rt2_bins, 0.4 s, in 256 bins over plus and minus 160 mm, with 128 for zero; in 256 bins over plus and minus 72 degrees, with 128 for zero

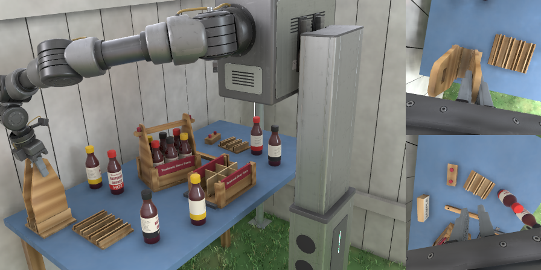R 501 -340 282, 0 0 -100, -84 -55 0, 18. L 579 508 203, 1 -25 -97, -100 -2 0, 8. Base. Camera -541 1003 741, 62 -69 -37, -76 -65 -5

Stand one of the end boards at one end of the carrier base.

0 128 128 128 128 128 128 214 127 128 159 128 128 128 255 128 128 128
